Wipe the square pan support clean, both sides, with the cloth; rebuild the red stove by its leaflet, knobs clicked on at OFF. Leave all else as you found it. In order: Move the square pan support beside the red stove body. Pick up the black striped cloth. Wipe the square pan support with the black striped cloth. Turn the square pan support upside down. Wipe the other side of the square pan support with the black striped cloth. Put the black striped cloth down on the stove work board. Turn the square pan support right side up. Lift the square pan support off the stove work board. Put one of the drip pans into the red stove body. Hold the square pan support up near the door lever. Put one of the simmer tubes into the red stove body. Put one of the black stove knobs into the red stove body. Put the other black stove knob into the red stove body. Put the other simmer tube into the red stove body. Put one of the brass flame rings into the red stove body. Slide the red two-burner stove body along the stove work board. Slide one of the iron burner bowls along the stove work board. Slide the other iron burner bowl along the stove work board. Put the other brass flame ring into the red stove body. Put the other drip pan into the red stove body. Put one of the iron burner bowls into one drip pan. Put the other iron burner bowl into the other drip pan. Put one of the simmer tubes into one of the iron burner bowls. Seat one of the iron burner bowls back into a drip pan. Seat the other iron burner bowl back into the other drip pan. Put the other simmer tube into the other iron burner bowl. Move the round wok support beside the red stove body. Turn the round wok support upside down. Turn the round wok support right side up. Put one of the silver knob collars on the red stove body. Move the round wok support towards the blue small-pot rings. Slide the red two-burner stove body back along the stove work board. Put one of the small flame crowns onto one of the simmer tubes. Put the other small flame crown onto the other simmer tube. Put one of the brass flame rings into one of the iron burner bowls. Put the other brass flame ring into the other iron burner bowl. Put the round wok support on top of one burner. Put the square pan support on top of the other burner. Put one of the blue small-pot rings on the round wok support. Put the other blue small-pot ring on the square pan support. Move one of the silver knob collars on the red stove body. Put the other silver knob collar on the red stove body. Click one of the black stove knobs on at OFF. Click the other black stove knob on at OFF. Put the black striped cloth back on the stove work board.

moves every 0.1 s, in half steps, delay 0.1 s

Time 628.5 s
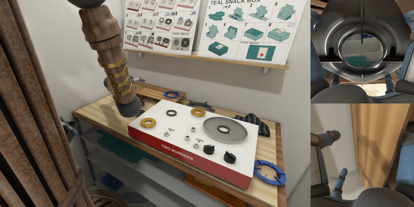C528 R458621546550540577424563516148t500415679i584500679m499582679r416500679e469586399 L359641413512598513401513495195t500626667i627500667m500373667r373500667e321561305

R496516497m516522496 Lt494459511
R494516496m516523495 Lt494459511
R494516496m516524495 Lt494458511
R494516496m516525495 Lt494458511
R494516496495498496500 Lt494459511
R492516497m516527494 Lt494459511
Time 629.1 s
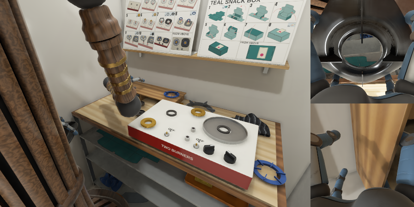C528 R457621546550540577424563516146t500415679i584500679m500581679r416500679e469585400 L359641413512598513401513495195t500626667i627500667m500373667r373500667e321561305

Rm515528494 Lt494458511
R493516495m515529494 Lt494458511
Rm514530493 Lt494459511
Rm514531493 Lt494459511
Rm514532493 Lt494458511
Rm514533492 Lt494458511
Lt494458511
Rm513534492 Lt494459511
Rm513535491 Lt494459511
Rm513536491 Lt494458511
Rm513537491 Lt494458511
Rm513537490 Lt494459511
Rm513538490 Lt494459511
Lt494458511
Rm512538490 Lt494458511
Rm512539489 Lt494459511
R489518497 Lt494459511
R487518496m512540489 Lt494458511
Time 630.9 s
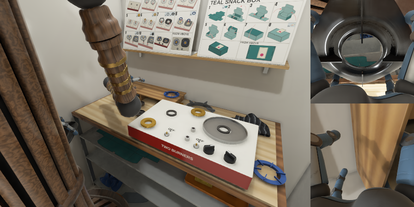C528 R457621546550540577424563517147t500415679i584500679m501582679r416500679e469585400 L359641413512598513401512495195t500626667i627500667m500373667r373500667e321561305

Lt494458511
R487518496m512541488 Lt494458511
Lt494459511
Lt494459511
R489520497m512541488 Lt494458511
Rm511541488 Lt494458511
